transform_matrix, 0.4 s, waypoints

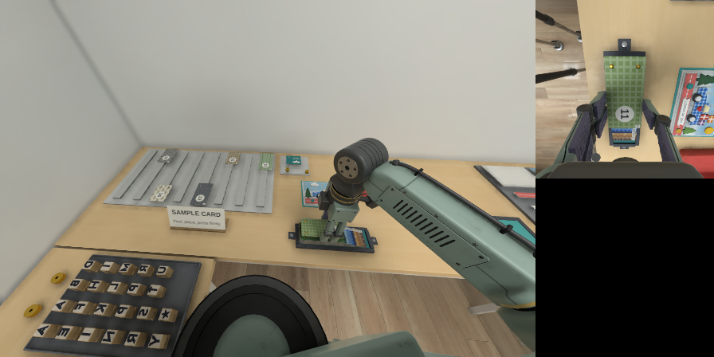R 446 -228 873, 0 0 -100, 97 -26 0, 55. Base. Head -11 47. Camera 234 -15 1334, 67 -13 -73, -19 -98 0
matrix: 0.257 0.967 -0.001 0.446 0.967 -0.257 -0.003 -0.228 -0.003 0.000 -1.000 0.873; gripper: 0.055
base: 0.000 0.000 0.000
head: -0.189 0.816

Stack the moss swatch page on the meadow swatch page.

matrix: 0.265 0.964 0.000 0.446 0.964 -0.265 -0.002 -0.228 -0.002 0.001 -1.000 0.854; gripper: 0.048
base: 0.000 0.000 -0.001
head: -0.190 0.816
